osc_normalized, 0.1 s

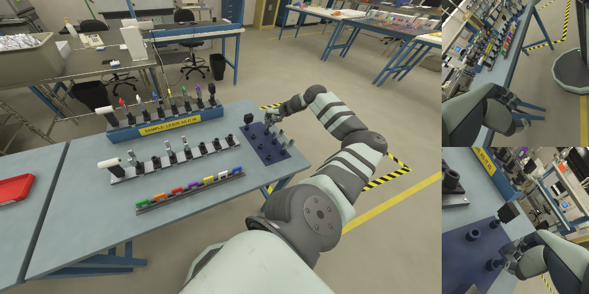R 386 -627 85, -1 -1 -100, 98 -20 0, 12, tips 14 26 104, 18 51 105, 3 51 104, -10 49 102. L 197 480 160, -8 9 -99, -61 79 12, 30, tips 13 -18 104, 17 -60 105, 3 -60 105, -11 -61 103. Base. Head -41 50. Camera 110 -52 602, 48 -42 -77, -66 -75 0

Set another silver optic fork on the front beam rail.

[0.022, 0.055, 0.066, 0.000, -0.001, 0.080, 1.00, 0.000, 0.000, 0.000, 0.000, 0.000, 0.000, 0.000, 0.000, 0.000, 0.000, 0.000, 0.000, 0.000, 0.000, 0.000, 0.000, 0.000, 0.000, 0.27, 0.000, 0.000, 0.000, 0.000, 0.000, 0.000, 0.000, 0.000, 0.000, 0.000, 0.000, 0.000, 0.000, 0.000, 0.000, 0.000, 0.000]
